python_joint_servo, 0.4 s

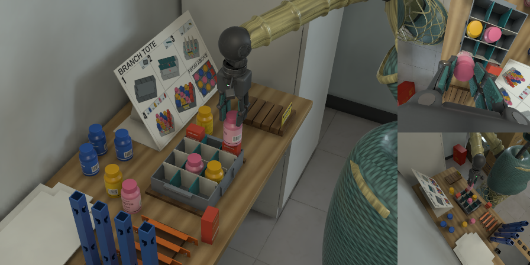R joints 128 10 82 107 -54 -80 -32, 503 197 224, -1 -1 -100, 84 55 -1, 39. Torso joints 465. Base. Camera -461 813 1187, 66 -34 -67, -47 -88 -1
arm.servo_j([2.226, 0.177, 1.425, 1.874, -0.940, -1.389, -0.564])
arm.gripper.move(0.039)
torso.move(0.465)
base.move(0.000, 0.000, 0.000)

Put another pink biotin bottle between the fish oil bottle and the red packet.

arm.servo_j([2.206, 0.102, 1.412, 1.866, -0.968, -1.332, -0.513])
arm.gripper.move(0.034)
